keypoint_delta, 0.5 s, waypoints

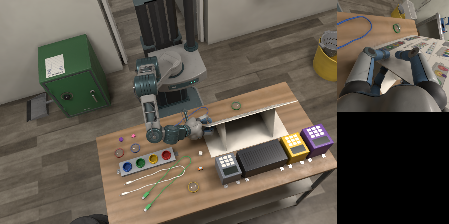R 53 1304 719, 67 58 47, 66 -17 -73, 28, tips 0 -23 157, 21 0 158, 0 24 157, -24 0 157. Base. Camera 2186, -10 84 53, 99 12 0

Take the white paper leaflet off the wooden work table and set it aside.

R500500500509498490490503511t500508500i491500500m500493500r508500500 B500500500
